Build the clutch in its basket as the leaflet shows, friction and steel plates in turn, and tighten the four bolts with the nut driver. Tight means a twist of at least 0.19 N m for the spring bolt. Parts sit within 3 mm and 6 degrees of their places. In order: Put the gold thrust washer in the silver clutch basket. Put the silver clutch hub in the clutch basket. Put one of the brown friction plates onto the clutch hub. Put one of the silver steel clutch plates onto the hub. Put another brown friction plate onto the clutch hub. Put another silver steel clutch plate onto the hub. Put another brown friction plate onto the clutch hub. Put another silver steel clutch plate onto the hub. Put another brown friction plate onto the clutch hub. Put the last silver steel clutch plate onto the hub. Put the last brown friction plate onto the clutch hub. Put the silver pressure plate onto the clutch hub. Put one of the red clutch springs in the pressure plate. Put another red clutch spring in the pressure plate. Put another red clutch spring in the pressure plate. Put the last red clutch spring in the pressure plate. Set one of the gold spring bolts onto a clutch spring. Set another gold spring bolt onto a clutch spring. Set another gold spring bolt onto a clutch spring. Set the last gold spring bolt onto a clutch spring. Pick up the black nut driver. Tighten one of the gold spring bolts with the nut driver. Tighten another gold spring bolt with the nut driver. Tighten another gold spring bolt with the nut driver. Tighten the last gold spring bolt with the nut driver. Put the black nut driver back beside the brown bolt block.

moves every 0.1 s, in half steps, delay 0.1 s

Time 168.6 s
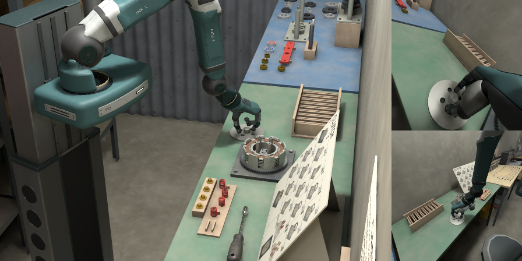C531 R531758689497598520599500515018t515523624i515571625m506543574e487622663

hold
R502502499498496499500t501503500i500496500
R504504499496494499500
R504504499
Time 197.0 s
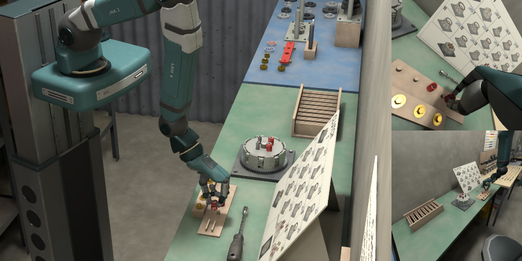C531 R503748582496600492590500457004t515533624i516560626m506544570e480608593

R539468564500478500500m500500497
R551470583500472500500
R560468601500468500500t501504499m500500499
R565466610502466499500
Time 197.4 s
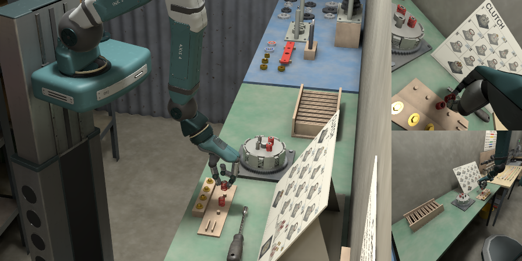C531 R512742598498600491597500475005t515532624i516560625m506544567e483601607

R569464616502466499500t501506499i501494499
R569464618502466499500
R569464618500466500500t500507499i501493498m500500499
R563466611500470500500t500508498i501492497m500500498
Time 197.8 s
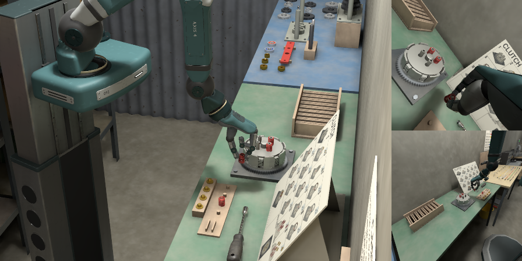C531 R526734621500600491600500499005t515532624i516560626m506544567e482595624

R555470599502476499500m500500497
R543480579502482499500t501508498
R531492558502486499500m500501498
R519506538
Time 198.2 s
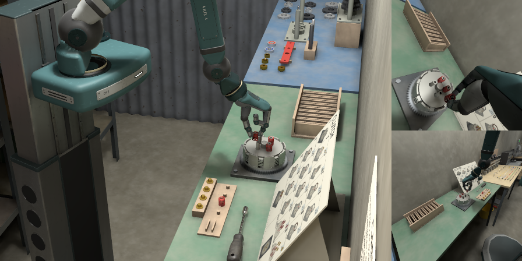C531 R534730636501600491599500513004t515532624i516559625m506544564e481593632

R509520518502496499500t501506499i501495499
R502522508t501504499i501497499m500499502
R501514502m500499503
Ri500496499m500499503
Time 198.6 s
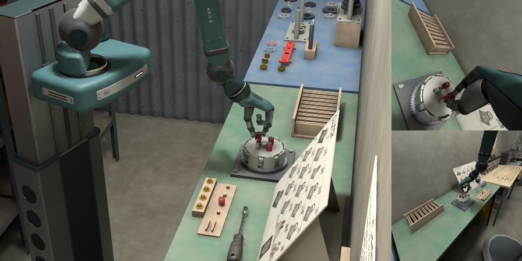C531 R536733640501600491599500515005t516532625i516560626m506545564e483595635

Rt500504499m500500502
R500498500
hold
R500500500500500500500
R499502498
